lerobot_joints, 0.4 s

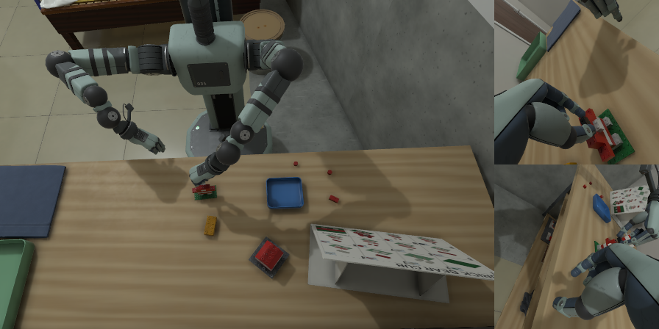R joints 145 73 51 130 50 -27 -90, 378 -203 62, 2 4 -100, 36 93 5, 21, tips 12 15 105, 13 62 105, 5 37 62, -8 34 55. L joints 134 12 40 89 1 -36 -63, 517 -26 87, 1 -4 -100, -19 98 -4, 6, tips 13 -26 105, 13 -52 105, 5 -37 60, -8 -34 53. Torso joints 535. Base. Camera 911 158 1037, -42 -3 -91, 2 100 -4
{"right_j1.pos": 145.5, "right_j2.pos": 73.0, "right_j3.pos": 51.0, "right_j4.pos": 129.9, "right_j5.pos": 49.6, "right_j6.pos": -26.7, "right_j7.pos": -90.0, "right_grip.pos": 27, "right_thumb_x.pos": 12.3, "right_thumb_y.pos": 15.4, "right_thumb_z.pos": 104.7, "right_index_x.pos": 13.0, "right_index_y.pos": 62.3, "right_index_z.pos": 105.0, "right_middle_x.pos": 5.4, "right_middle_y.pos": 36.6, "right_middle_z.pos": 61.9, "right_ring_x.pos": -8.3, "right_ring_y.pos": 33.6, "right_ring_z.pos": 55.3, "left_j1.pos": 133.8, "left_j2.pos": 11.9, "left_j3.pos": 39.7, "left_j4.pos": 88.6, "left_j5.pos": 0.9, "left_j6.pos": -35.6, "left_j7.pos": -62.9, "left_grip.pos": 7, "left_thumb_x.pos": 12.8, "left_thumb_y.pos": -26.2, "left_thumb_z.pos": 104.6, "left_index_x.pos": 12.9, "left_index_y.pos": -52.3, "left_index_z.pos": 105.2, "left_middle_x.pos": 5.3, "left_middle_y.pos": -36.9, "left_middle_z.pos": 60.0, "left_ring_x.pos": -8.1, "left_ring_y.pos": -34.0, "left_ring_z.pos": 53.2, "t1.pos": 534.7, "forward.pos": 0.0, "left.pos": 0.0, "turn_left.pos": 0.0}

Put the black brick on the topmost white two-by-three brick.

{"right_j1.pos": 145.5, "right_j2.pos": 73.0, "right_j3.pos": 51.0, "right_j4.pos": 130.0, "right_j5.pos": 49.6, "right_j6.pos": -26.7, "right_j7.pos": -89.9, "right_grip.pos": 27, "right_thumb_x.pos": 12.2, "right_thumb_y.pos": 15.7, "right_thumb_z.pos": 104.6, "right_index_x.pos": 13.0, "right_index_y.pos": 62.2, "right_index_z.pos": 105.0, "right_middle_x.pos": 5.4, "right_middle_y.pos": 36.6, "right_middle_z.pos": 62.0, "right_ring_x.pos": -8.3, "right_ring_y.pos": 33.6, "right_ring_z.pos": 55.3, "left_j1.pos": 130.2, "left_j2.pos": 9.4, "left_j3.pos": 39.7, "left_j4.pos": 82.8, "left_j5.pos": -2.2, "left_j6.pos": -41.8, "left_j7.pos": -67.2, "left_grip.pos": 4, "left_thumb_x.pos": 12.8, "left_thumb_y.pos": -28.5, "left_thumb_z.pos": 103.4, "left_index_x.pos": 13.1, "left_index_y.pos": -50.2, "left_index_z.pos": 104.4, "left_middle_x.pos": 5.2, "left_middle_y.pos": -36.7, "left_middle_z.pos": 60.3, "left_ring_x.pos": -8.1, "left_ring_y.pos": -34.0, "left_ring_z.pos": 53.7, "t1.pos": 534.7, "forward.pos": 0.2, "left.pos": -0.1, "turn_left.pos": 0.0}
